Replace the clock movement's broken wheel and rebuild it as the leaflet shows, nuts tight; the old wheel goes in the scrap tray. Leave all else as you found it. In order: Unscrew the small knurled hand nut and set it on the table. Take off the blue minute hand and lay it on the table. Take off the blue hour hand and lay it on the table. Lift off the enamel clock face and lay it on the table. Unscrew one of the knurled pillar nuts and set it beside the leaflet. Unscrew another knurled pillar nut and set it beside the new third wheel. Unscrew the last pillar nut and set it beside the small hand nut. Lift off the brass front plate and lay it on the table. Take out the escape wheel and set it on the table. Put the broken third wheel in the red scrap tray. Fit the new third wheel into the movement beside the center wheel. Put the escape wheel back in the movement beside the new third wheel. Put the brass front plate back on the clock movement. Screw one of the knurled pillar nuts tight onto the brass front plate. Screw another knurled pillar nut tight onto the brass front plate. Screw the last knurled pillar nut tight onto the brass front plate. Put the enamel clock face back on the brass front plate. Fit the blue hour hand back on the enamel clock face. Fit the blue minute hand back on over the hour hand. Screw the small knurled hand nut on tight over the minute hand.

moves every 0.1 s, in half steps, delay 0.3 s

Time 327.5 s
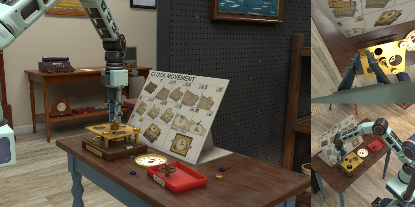C511 R462573556499600498556499417024e439454488

R502504502500610500500
R502504502500612500500
R502504500500614500500
R502504500500612498500e472498515
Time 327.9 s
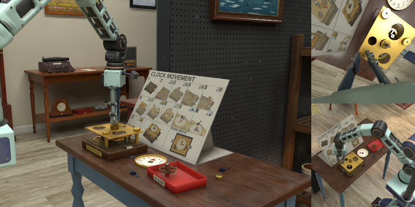C511 R462573556498600500476499403024e433452491

R502504500498612500500
R502504500498612500500
R502504500500606500500
R502504500500566500500
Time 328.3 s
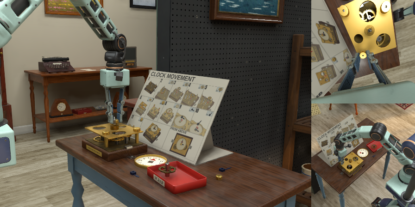C511 R462573556499600501411499454024e426451494

hold
hold
hold
R500500500
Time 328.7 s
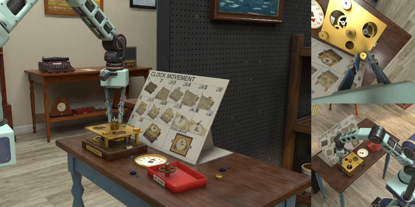C511 R462573556499600502401499512024e421452497

hold
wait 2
R500500500500500500510
R500500500500500500509
hold
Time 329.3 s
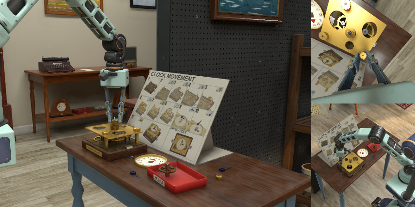C511 R462573556499600502401499513024e421452497

hold
R500502500500484500500
R500502500500440498500
R500502500500404498500
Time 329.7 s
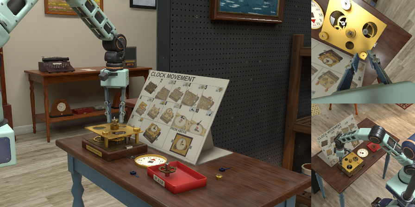C511 R462573556499600502401499513034e421452497

R502500500500390500500
R502500500500390500500
R500500500500392500500
R498500500500390500500
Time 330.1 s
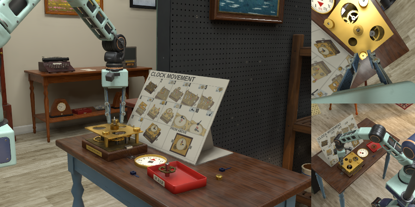C511 R462573556499600501402499482034e424452496

R500500500500392498500
R500500500500388498500
R500500500500388500500
R502500500500390500500e536508482
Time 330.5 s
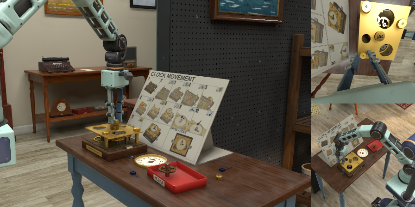C511 R462573556498600500457499410034e430452493

R502500500500392500500
R500500500500390500500
R498500500500390500500
R500500500500392498500
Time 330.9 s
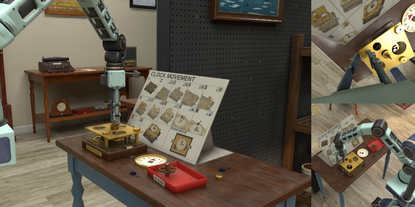C511 R462573556499600499529499404034e436453489

R500500500500390498500
R500500500500388500500
R500500500500390500500
R500500500500390498500e534514482
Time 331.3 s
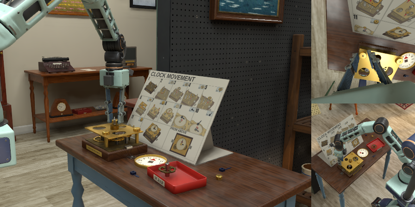C511 R462573556501600499595499468034e442455486

R500500500500390498500
R502500498500390500500
R500500500500390500500
R500500500500390498500
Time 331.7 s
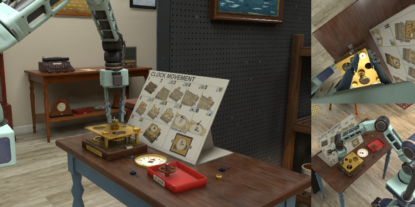C511 R462573556501600500591499541034e449457482

R500500500500388498500
R500500500500390500500
R500500500500392500500
R500500500500410500486e526526488
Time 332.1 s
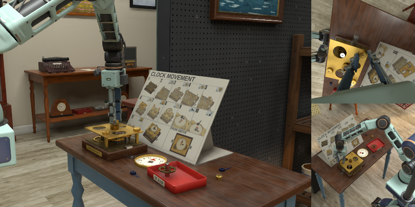C511 R462573556501600501530499595034e455461478

R500500500500450500500
R500500500500486500500
hold
hold
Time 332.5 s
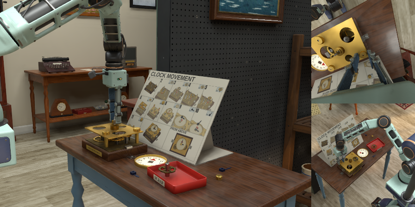C511 R462573556500600501444499583033e461466475

hold
R500500498500518500500
R500502498500562500500
R500502498498596500500
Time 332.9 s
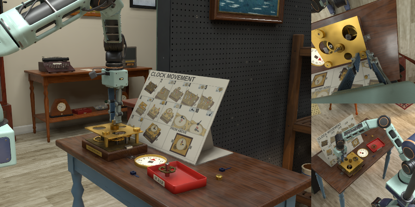C511 R462573556500600502439499579024e462466475

R500502500498610500500
R500502500500612500500
R498502500500610500500e474482514
R500502500500610502500
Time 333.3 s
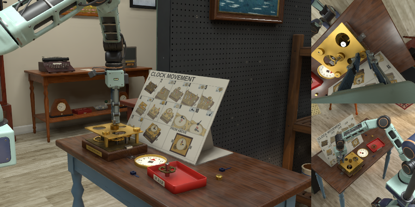C511 R462573556501600501486499599024e459463476

R500502502500610502500
R500502502500610500500
R500502502500610500500
R500502502500610500500
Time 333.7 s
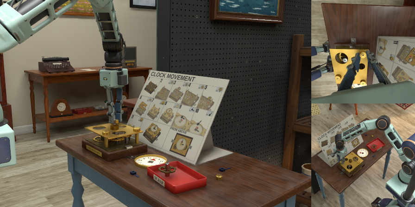C511 R462573556501600500566499575024e453459480

R501502504500608500500
R501502504500610500500
R503502504500610500500
R503502504500610500500e478494512
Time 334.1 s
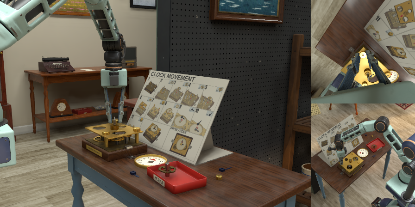C511 R462573556501600499600499501024e446456484

R503502504502610500500
R502502502502610500500
R502502502500610500500
R502502502500610500500
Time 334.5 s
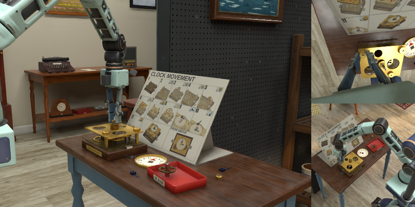C511 R462573556499600498567499426024e440454488

R502502502500612500500
R502502502500610498500
R502502500500610498500
R502502500500610500500
